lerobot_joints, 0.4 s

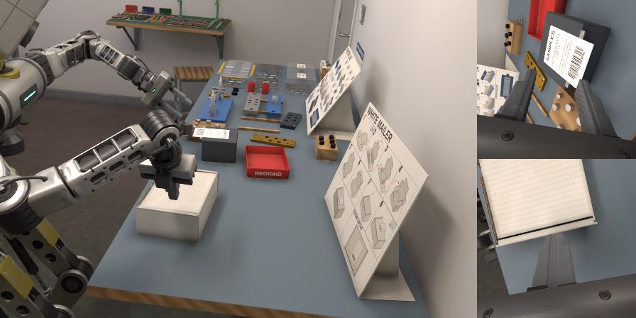R joints 71 51 -50 87 95 -96 -45, 502 -249 135, 9 43 -90, 98 -21 0, 0. L joints 107 76 -106 133 43 -58 -22, 484 266 153, 83 -6 -56, -56 4 -83, 44. Torso joints 356. Base. Camera 585 -1203 677, 5 90 -43, 100 -3 7
{"right_j1.pos": 71.3, "right_j2.pos": 51.5, "right_j3.pos": -49.8, "right_j4.pos": 86.6, "right_j5.pos": 95.3, "right_j6.pos": -96.4, "right_j7.pos": -44.7, "right_grip.pos": 0, "left_j1.pos": 106.9, "left_j2.pos": 76.3, "left_j3.pos": -106.1, "left_j4.pos": 133.2, "left_j5.pos": 42.6, "left_j6.pos": -57.8, "left_j7.pos": -21.5, "left_grip.pos": 40, "t1.pos": 356.4, "forward.pos": 0.0, "left.pos": 0.0, "turn_left.pos": 0.0}

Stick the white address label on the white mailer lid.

{"right_j1.pos": 71.3, "right_j2.pos": 51.5, "right_j3.pos": -49.7, "right_j4.pos": 86.5, "right_j5.pos": 95.4, "right_j6.pos": -96.4, "right_j7.pos": -44.9, "right_grip.pos": 0, "left_j1.pos": 106.8, "left_j2.pos": 75.8, "left_j3.pos": -106.0, "left_j4.pos": 133.0, "left_j5.pos": 42.5, "left_j6.pos": -58.0, "left_j7.pos": -21.3, "left_grip.pos": 40, "t1.pos": 356.4, "forward.pos": 2.8, "left.pos": -0.1, "turn_left.pos": -0.2}
